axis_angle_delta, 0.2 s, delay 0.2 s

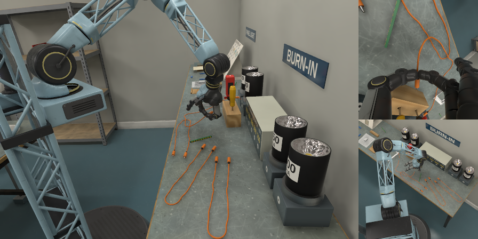R 603 -237 78, 12 35 -93, -1 94 35, 0, tips 0 -12 159, 30 95 177, 0 8 162, -30 94 176. Base. Camera -148 -926 547, 58 69 -43, 74 -67 -8

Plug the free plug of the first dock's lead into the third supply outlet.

position: -0.7 -4.4 -0.4; rotation: 0.31 -0.06 -0.95 16.8; gripper: 0.0; thumb: 0.0 0.7 -0.5; index: 0.0 0.1 0.0; middle: 0.0 -1.1 -0.6; ring: 0.0 0.1 0.0
base: 0.0 0.0 0.0
